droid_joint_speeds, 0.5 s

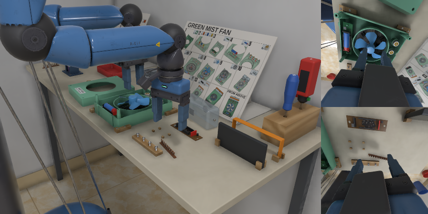R joints -9 -10 99 0 -89 -20, 364 -172 78, 0 -1 -100, 48 -88 0, 74. L joints -26 -9 102 0 -93 135, 349 87 101, 0 -1 -100, 95 33 0, 42. Torso joints 805. Base. Camera 55 -814 451, 36 83 -42, 92 -40 0

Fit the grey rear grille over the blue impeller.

[0.00, 0.00, 0.00, 0.00, 0.00, 0.00, 0.22, 0.32, 0.08, -0.04, -0.01, -0.05, -0.97, 0.43, 0.000, 0.000, 0.000, 0.000]
